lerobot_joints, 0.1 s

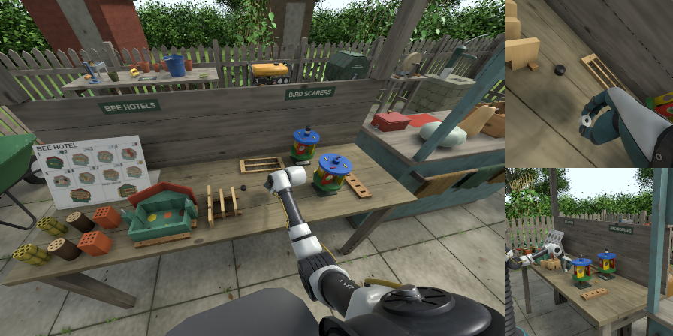R joints 21 10 89 13 -72 -6, 556 -285 46, 0 0 -100, 100 9 0, 16, tips 16 28 125, 24 59 126, 6 59 126, -10 40 60, -21 40 54. Torso joints 381. Base. Camera 81 -28 689, 70 -22 -68, -30 -95 0
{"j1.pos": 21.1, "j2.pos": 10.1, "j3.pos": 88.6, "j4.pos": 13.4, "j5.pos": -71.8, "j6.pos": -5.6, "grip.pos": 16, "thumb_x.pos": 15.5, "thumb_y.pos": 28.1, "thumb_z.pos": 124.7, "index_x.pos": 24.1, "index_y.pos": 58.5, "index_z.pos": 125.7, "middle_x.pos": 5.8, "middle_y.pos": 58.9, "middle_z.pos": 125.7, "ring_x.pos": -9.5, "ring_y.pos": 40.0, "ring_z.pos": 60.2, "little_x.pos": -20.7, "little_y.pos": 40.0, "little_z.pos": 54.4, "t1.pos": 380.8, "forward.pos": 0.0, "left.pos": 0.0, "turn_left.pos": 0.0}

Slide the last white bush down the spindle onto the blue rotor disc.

{"j1.pos": 22.6, "j2.pos": 17.5, "j3.pos": 92.4, "j4.pos": 20.6, "j5.pos": -76.9, "j6.pos": -4.3, "grip.pos": 1, "thumb_x.pos": 16.5, "thumb_y.pos": 40.4, "thumb_z.pos": 121.1, "index_x.pos": 22.7, "index_y.pos": 52.3, "index_z.pos": 123.6, "middle_x.pos": 5.6, "middle_y.pos": 52.9, "middle_z.pos": 123.3, "ring_x.pos": -9.5, "ring_y.pos": 41.0, "ring_z.pos": 57.2, "little_x.pos": -20.7, "little_y.pos": 40.0, "little_z.pos": 52.4, "t1.pos": 380.9, "forward.pos": -0.1, "left.pos": 0.1, "turn_left.pos": 0.0}
